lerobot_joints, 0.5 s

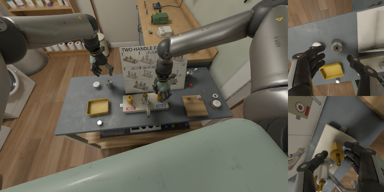R joints 103 39 -123 114 -65 2 -41, 451 -217 84, -6 -2 -100, -92 -38 6, 43, tips 0 -31 145, 23 29 146, 0 30 147, -23 29 146. L joints 104 1 -131 56 -61 33 -147, 672 82 142, 1 0 -100, -44 -90 0, 58, tips 0 39 145, 23 -37 146, 0 -37 147, -23 -37 146. Torso joints 759. Base. Head -16 58. Camera 122 -20 671, 51 -14 -85, -27 -96 0
{"right_j1.pos": 103.3, "right_j2.pos": 39.4, "right_j3.pos": -123.4, "right_j4.pos": 113.7, "right_j5.pos": -65.5, "right_j6.pos": 2.5, "right_j7.pos": -41.3, "right_grip.pos": 34, "right_thumb_x.pos": 0.0, "right_thumb_y.pos": -30.9, "right_thumb_z.pos": 144.9, "right_index_x.pos": 23.0, "right_index_y.pos": 29.1, "right_index_z.pos": 146.5, "right_middle_x.pos": 0.0, "right_middle_y.pos": 29.8, "right_middle_z.pos": 146.7, "right_ring_x.pos": -23.0, "right_ring_y.pos": 29.1, "right_ring_z.pos": 146.4, "left_j1.pos": 103.6, "left_j2.pos": 1.2, "left_j3.pos": -131.1, "left_j4.pos": 56.0, "left_j5.pos": -61.0, "left_j6.pos": 32.8, "left_j7.pos": -147.4, "left_grip.pos": 46, "left_thumb_x.pos": 0.0, "left_thumb_y.pos": 38.9, "left_thumb_z.pos": 145.2, "left_index_x.pos": 23.0, "left_index_y.pos": -37.2, "left_index_z.pos": 146.5, "left_middle_x.pos": 0.0, "left_middle_y.pos": -37.0, "left_middle_z.pos": 146.6, "left_ring_x.pos": -23.0, "left_ring_y.pos": -37.2, "left_ring_z.pos": 146.5, "t1.pos": 759.3, "forward.pos": 0.0, "left.pos": 0.0, "turn_left.pos": 0.0, "pan.pos": -16.0, "tilt.pos": 58.0}

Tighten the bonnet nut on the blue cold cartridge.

{"right_j1.pos": 104.2, "right_j2.pos": 37.8, "right_j3.pos": -125.0, "right_j4.pos": 116.6, "right_j5.pos": -65.0, "right_j6.pos": -1.9, "right_j7.pos": -105.1, "right_grip.pos": 34, "right_thumb_x.pos": 0.0, "right_thumb_y.pos": -30.8, "right_thumb_z.pos": 145.0, "right_index_x.pos": 23.0, "right_index_y.pos": 29.3, "right_index_z.pos": 146.5, "right_middle_x.pos": 0.0, "right_middle_y.pos": 29.7, "right_middle_z.pos": 146.9, "right_ring_x.pos": -23.0, "right_ring_y.pos": 28.4, "right_ring_z.pos": 146.6, "left_j1.pos": 103.5, "left_j2.pos": 1.2, "left_j3.pos": -131.2, "left_j4.pos": 55.9, "left_j5.pos": -60.9, "left_j6.pos": 32.7, "left_j7.pos": -147.4, "left_grip.pos": 46, "left_thumb_x.pos": 0.0, "left_thumb_y.pos": 39.3, "left_thumb_z.pos": 145.2, "left_index_x.pos": 23.0, "left_index_y.pos": -37.4, "left_index_z.pos": 146.2, "left_middle_x.pos": 0.0, "left_middle_y.pos": -36.6, "left_middle_z.pos": 146.8, "left_ring_x.pos": -23.0, "left_ring_y.pos": -37.4, "left_ring_z.pos": 146.2, "t1.pos": 760.8, "forward.pos": 0.0, "left.pos": 0.1, "turn_left.pos": 0.0, "pan.pos": -15.8, "tilt.pos": 58.0}
